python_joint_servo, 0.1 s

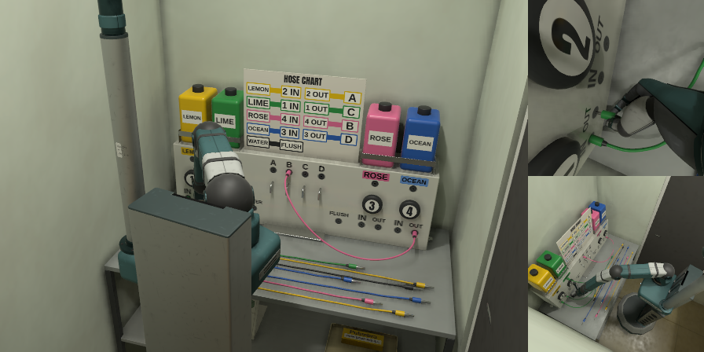R joints -40 82 62 2 149, 623 476 71, 47 80 -38, 8 -47 -88, 0, tips 14 36 123, 16 59 125, 7 44 67. Torso joints 820. Base. Camera -812 -524 1072, 80 40 -45, 45 -89 1
arm.servo_j([-0.695, 1.435, 1.086, 0.034, 2.601])
arm.gripper.move(0.000)
arm.move_thumb(0.014, 0.036, 0.123)
arm.move_index(0.016, 0.059, 0.125)
arm.move_middle(0.007, 0.044, 0.067)
torso.move(0.820)
base.move(0.000, 0.000, 0.000)

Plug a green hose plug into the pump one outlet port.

arm.servo_j([-0.691, 1.438, 1.073, 0.036, 2.598])
arm.move_thumb(0.021, 0.071, 0.105)
arm.move_index(0.024, 0.022, 0.103)
arm.move_middle(0.007, 0.044, 0.064)
